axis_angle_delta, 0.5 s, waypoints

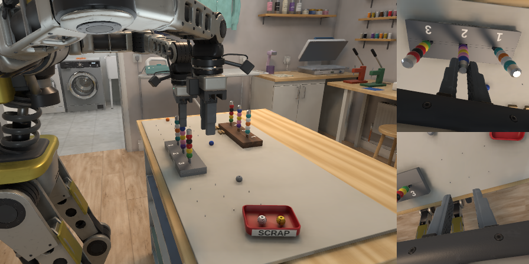R 421 -259 1016, 1 0 -100, -5 -100 0, 30. L 421 -20 957, 0 0 -100, 12 99 0, 15. Base. Camera 228 -818 1213, 28 90 -33, 96 -29 0

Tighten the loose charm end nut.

right position: 0.0 0.0 0.0; rotation: -0.44 -0.89 -0.11 0.7
left position: 0.0 0.0 -0.1; rotation: 0.00 0.00 -1.00 68.3; gripper: 0.0
base: 0.0 0.0 0.0
